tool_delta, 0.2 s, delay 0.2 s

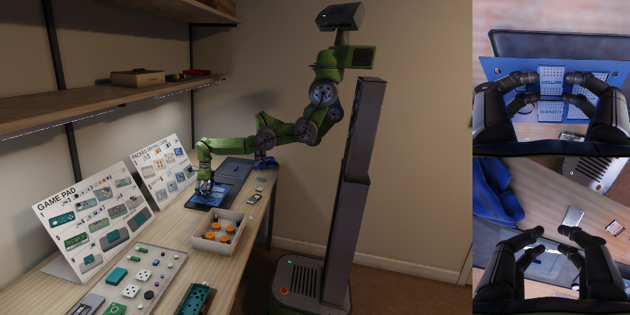R 164 616 1614, 0 100 0, 11 0 -99, 21, tips 18 -18 147, 18 18 147, -18 18 147, -18 -18 147. L -138 688 1283, 0 100 0, 26 0 96, 34, tips 18 25 130, 18 -25 130, -18 -25 131, -18 25 131. Base. Camera 730, 1 35 94, 100 -3 0

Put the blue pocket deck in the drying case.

R501500500500500500501t500500500i500500500m500500500r500500500 L479470467500499543485t500490495i500516493m500517492r500482491 B500500500
